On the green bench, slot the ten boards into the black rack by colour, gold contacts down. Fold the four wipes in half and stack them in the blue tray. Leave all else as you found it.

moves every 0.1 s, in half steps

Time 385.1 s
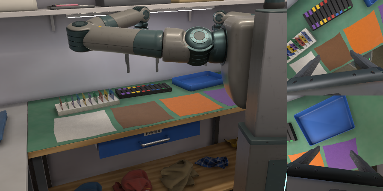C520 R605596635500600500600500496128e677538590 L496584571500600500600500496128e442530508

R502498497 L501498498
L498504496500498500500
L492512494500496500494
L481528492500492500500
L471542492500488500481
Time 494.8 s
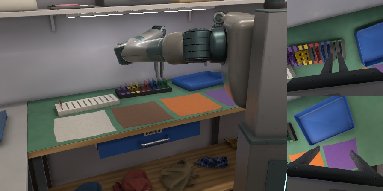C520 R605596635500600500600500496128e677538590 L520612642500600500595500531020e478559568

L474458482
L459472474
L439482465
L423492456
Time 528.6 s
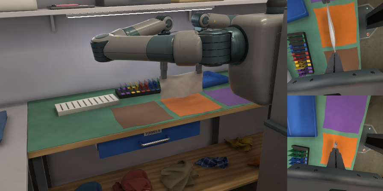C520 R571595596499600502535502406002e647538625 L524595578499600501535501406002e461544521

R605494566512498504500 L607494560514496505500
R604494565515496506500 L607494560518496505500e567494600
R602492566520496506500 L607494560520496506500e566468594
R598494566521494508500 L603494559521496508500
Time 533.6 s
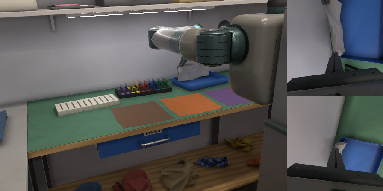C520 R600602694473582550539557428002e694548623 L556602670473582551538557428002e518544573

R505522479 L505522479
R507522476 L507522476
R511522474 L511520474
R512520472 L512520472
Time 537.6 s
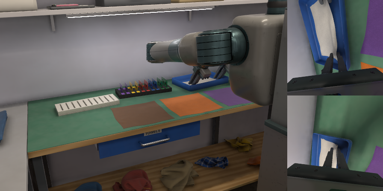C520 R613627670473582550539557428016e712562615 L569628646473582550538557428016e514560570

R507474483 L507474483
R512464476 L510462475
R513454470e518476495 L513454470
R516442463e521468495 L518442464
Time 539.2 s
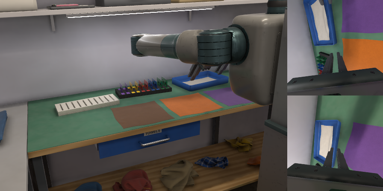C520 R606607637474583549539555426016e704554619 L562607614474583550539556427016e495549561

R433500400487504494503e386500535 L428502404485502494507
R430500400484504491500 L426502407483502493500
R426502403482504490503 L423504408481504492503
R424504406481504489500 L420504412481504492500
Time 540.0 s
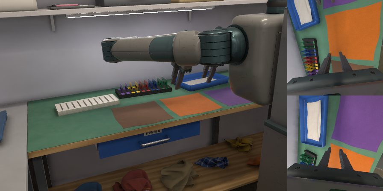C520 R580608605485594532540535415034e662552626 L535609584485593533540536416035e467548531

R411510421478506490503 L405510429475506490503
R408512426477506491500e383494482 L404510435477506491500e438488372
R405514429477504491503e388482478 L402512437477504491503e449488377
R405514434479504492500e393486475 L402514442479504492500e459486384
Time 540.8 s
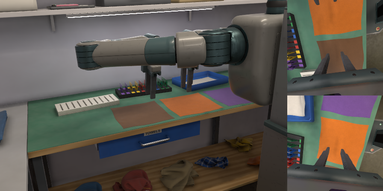C520 R549613583497600509537509408047e625551618 L502614564496599510537510408048e451545492

R400516440485504497503 L398516446486502495500
R402516442490504498500 L400516448488502496500
R405516444491502499500 L403514447491502499500
R413514449 L411512450493502500500
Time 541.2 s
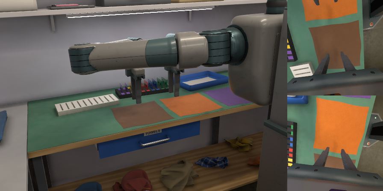C520 R532616573500600502536501407050e609554609 L486617555500600502535502407048e449545478

R422514455497500501500 L420512454496500499503
R433510460 L430510461497500501500
R441510466499500502500 L441508466
R452506471 L452506471
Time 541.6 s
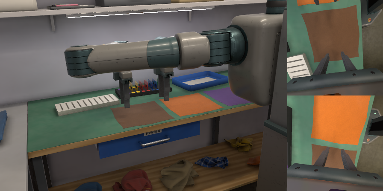C520 R520619566501600500535500407050e598554600 L473619549500600500535500406051e450545467

R463506477 L462504478
R473502483 L474502485
R484502489 L482500490
hold
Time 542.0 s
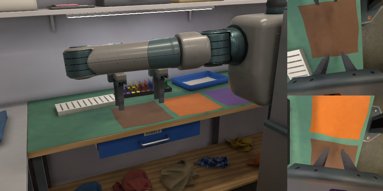C520 R515620563501600500535500406050e593555596 L468620546500600500535500406051e450545463

hold
R501498498 L501498498
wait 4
R504498501 L506498499
R506498502
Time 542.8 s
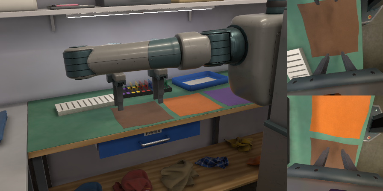C520 R514620563500600500536500407050e593555595 L467620545500600500535500406051e450545463

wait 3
L503496499
hold
R501500498 L503498499
R501504498 L503502499
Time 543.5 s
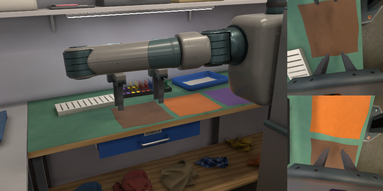C520 R514620563500600500535500407050e593555596 L467620545500600500535500406051e450545463

R503510499 L503510499
R503518499 L503518499
R503528499 L503528499
R503536499 L501538498
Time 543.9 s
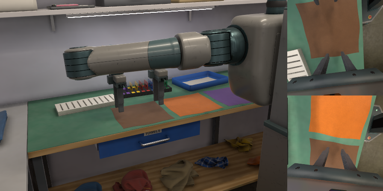C520 R514623563500600500536500407050e593556596 L467623546500600500535500406051e450546463

R503540499 L501540498e500506507
R503538499 L501538498
R503532499 L503530499
R503522499 L503520499
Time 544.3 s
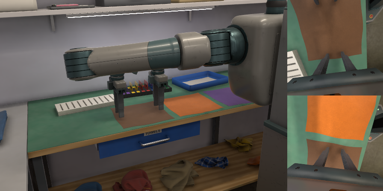C520 R514629563501600500536500407050e593560595 L467629545500600500535500406051e450547464

R503512499 L503512499
hold
hold
hold
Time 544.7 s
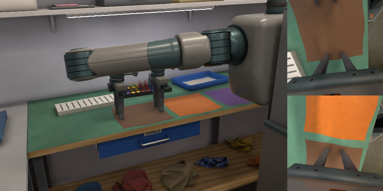C520 R514631563500600500535500407050e594561595 L467631546500600500535500406051e450547464

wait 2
R501502498 L503500499
R501504498 L503502499
R501506498 L503506499
R503504499 L501506498
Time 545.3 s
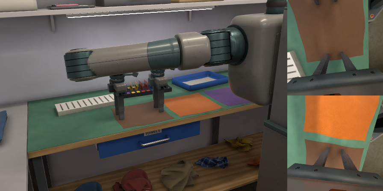C520 R514632563500600500535500407050e593561595 L467632546500600500535500406051e450547464

R504506498 L501506498
R504506498 L501506498500500500497
L501504498500500500490
L501504498500500500490
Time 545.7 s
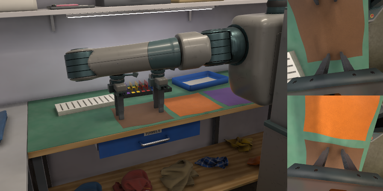C520 R514632563500600500535500407050e593561595 L467632545500600500535500406041e450547464

L502504501500500500509
R503504499500500500493
L503502499500500500493
R503504499
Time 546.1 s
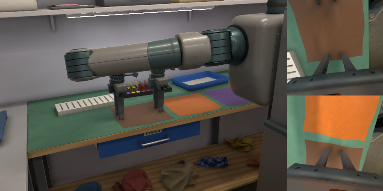C520 R514632563500600500536500407044e593561595 L467632546500600500535500406043e450547465

hold
hold
L501504498
R503504499500500500493 L501504498500500500494
L503502499
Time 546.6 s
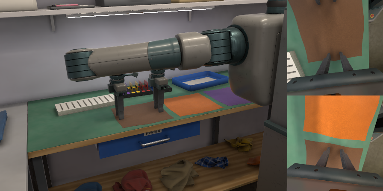C520 R514632563500600500536500407043e593561595 L467632546500600500535500406038e450547464

hold
hold
R503502499500500500493 L503504499500500500492
hold
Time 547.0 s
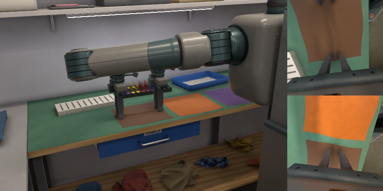C520 R514632563500600500536500407031e593561594 L467632546499600500535500406031e450547465

R503504499
L501502498
R503504499500500500493 L501502498500500500494
hold
L501504498
hold
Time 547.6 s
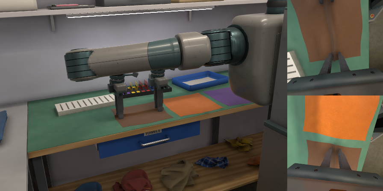C520 R514632563500600500536500407025e593561594 L467632546499600500535500406026e450547465

R503504499500500500493 L503504499500500500492
hold
hold
hold
R503504499500500500493 L501502498500500500494
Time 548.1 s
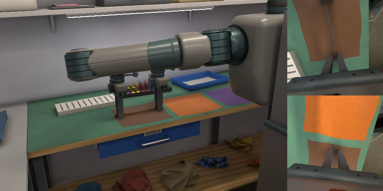C520 R514632563500600500536500407019e593561594 L467632546499600500536500407018e450547465

hold
L501504498
hold
R503504499500500500495 L501504498500500500495
hold
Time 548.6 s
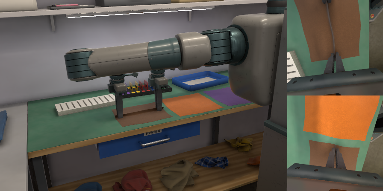C520 R514632563500600500536500407006e593561594 L467632546499600500536500407007e450547464

hold
hold
R503504499500500500495
hold
hold
L501502498
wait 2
L501504498
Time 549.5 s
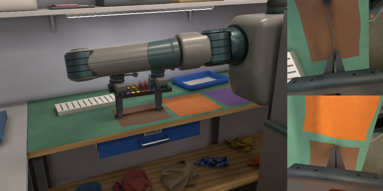C520 R514632563500600500536500407002e593561594 L467632546500600500536500407007e450547464

L502504497500500500495
hold
L502504497
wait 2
R503502499 L502500497
R503498499 L502496497
R503490499 L502490497
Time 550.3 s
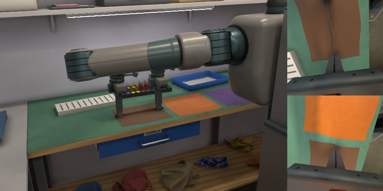C520 R514632563500600500536500407002e593561594 L467632546500600500535500406002e450547464

R503482499 L504480498
R503470499 L503470499
R503460499 L503460499
R503452499 L503454499
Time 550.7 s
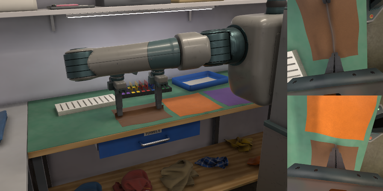C520 R514629563500600500536500407002e593559595 L467628546500600500536500407002e450547464

R503446499 L503446499
R504444498 L503442499
R503440499 L504440498
R501440498 L502440497
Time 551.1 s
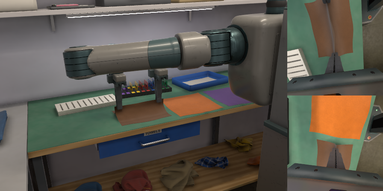C520 R514620563500600500536500407002e593554596 L467620546500600500536500407002e450544463

R501440498 L502438497
R501440498 L501440498
R504440498 L503440499
R504440498 L503440499
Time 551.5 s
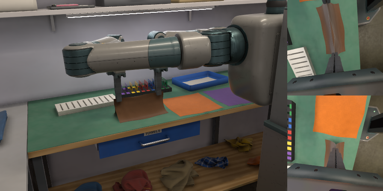C520 R514610563500600500536500407002e593548596 L467610545500600500536500407002e450542462

R503440499 L503440499
R503446499 L503444499
R503452499e495464497 L503452499e498494506
R503460499e497478498 L503460499e499488504
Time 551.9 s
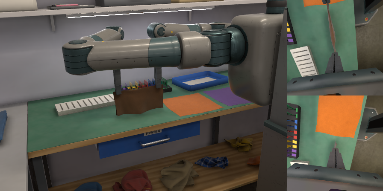C520 R514602563500600500536500407002e592543596 L467601546500600500535500407002e450541463

R503466499e497458498 L503466499e499492504
R503476499e498470496 L503476499e501490503
R503484499e495476497 L503482499
Re495490497 Le502496501
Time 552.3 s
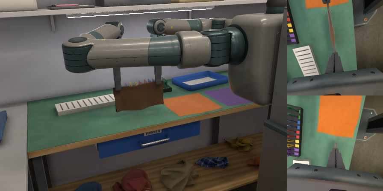C520 R514597563501600500536500407002e592538596 L467597546500600500536500407002e450539463

hold
R503498499
hold
hold
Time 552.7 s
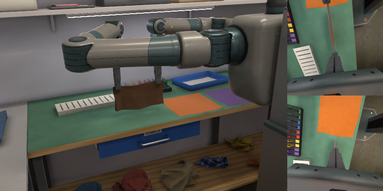C520 R514597563500600500536500407002e592537596 L467597546500600500536500407002e450539463

hold
hold
hold
R507498500 L507498500
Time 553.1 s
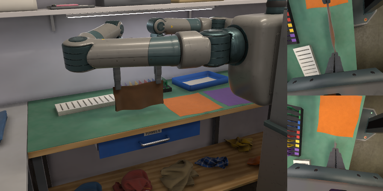C520 R514597563500600500536500407002e592537597 L467597546500600500536500407002e450539463

R514498505 L514498505
R526496511 L526496511
R538496519 L538496519
R553496529 L553496529
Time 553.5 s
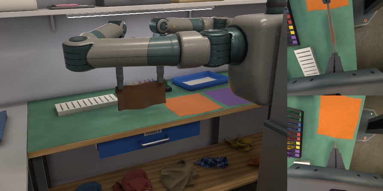C520 R518597566500600500536500407002e595537599 L471597548500600500536500407002e450539466

R569496538 L569496538
R583494545 L585494547
R596494552 L596494555
R605494559 L605494559
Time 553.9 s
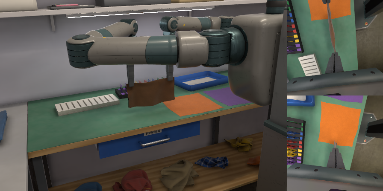C520 R531596573500600500536500407002e606537608 L484596556499600500536500407002e449539477

R610494562 L610494562e511496610
R612494563 L612494563e518492617
R614494564 L614494564
R614494564 L615494563
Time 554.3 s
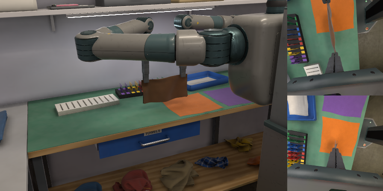C520 R549595584500600500536500407002e624537618 L502596566499600500536500407002e452538496

R614494564 L615494563
R614494564503500499500 L613494562504500501500
R614494564504500501500 L613494562507500500500
R614494564509498501500 L613494562510498502500e551492609
